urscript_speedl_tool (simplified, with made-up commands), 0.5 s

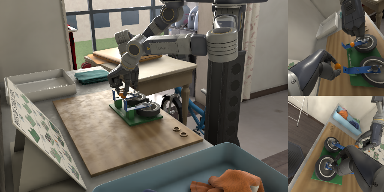R -61 435 1241, 0 100 1, 28 1 -96, 3, tips 15 35 124, 15 61 125, 7 45 63, -10 42 56, -22 42 51. L -104 406 1069, 1 100 -1, 76 -1 -65, 7, tips 15 -34 124, 15 -67 126, 6 -45 63, -10 -42 57, -22 -41 51. Base. Camera 555, -1 37 93, 100 3 0

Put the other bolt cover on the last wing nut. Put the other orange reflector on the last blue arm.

right: speedl(in_tool([0.000, 0.003, 0.006, 0.00, 0.00, 0.00]), a=5)
right: rq_move(255)
right: set_thumb([0.000, 0.000, 0.000])
right: set_index([0.000, 0.000, 0.000])
right: set_middle([0.000, 0.000, 0.000])
right: set_ring([0.000, 0.000, 0.000])
right: set_little([0.000, 0.000, 0.000])
left: speedl(in_tool([0.090, 0.040, 0.087, 0.00, -0.01, 0.38]), a=5)
left: rq_move(255)
left: set_thumb([0.000, 0.000, 0.000])
left: set_index([0.000, 0.000, 0.000])
left: set_middle([0.000, 0.000, 0.000])
left: set_ring([0.000, 0.000, 0.000])
left: set_little([0.000, 0.000, 0.000])
set_base([0.000, 0.000, 0.000])
